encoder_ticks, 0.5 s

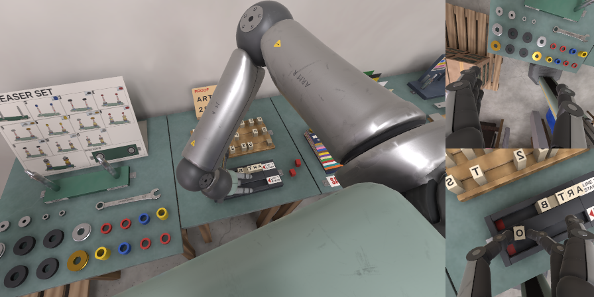R joints 96 4 -134 126 -75 -29 -29, 386 -152 864, 34 -27 -90, -49 -87 8, 22, tips 0 -21 145, 23 82 144, 0 19 146, -23 87 141. L joints 11 129 -4 127 -71 35 -143, 347 445 1177, 0 0 -100, 0 -100 0, 126, tips 0 76 145, 23 -74 147, 0 -74 147, -23 -74 147. Torso joints 795. Base. Head -23 56. Camera 119 -26 1509, 51 -22 -83, -39 -92 0
3140,2092,523,3477,1194,1717,1720,22,0,-21,145,23,82,144,0,19,146,-23,87,141,2175,3517,2002,3489,1234,2452,422,126,0,76,145,23,-74,147,0,-74,147,-23,-74,147,795,0,0,2048,1786,2685

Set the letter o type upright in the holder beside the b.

3159,2109,546,3484,1190,1759,1740,41,0,-30,145,23,102,129,0,28,146,-23,100,132,2174,3517,2002,3489,1235,2452,423,126,0,76,145,23,-74,147,0,-74,147,-23,-74,147,795,0,0,2048,1787,2685
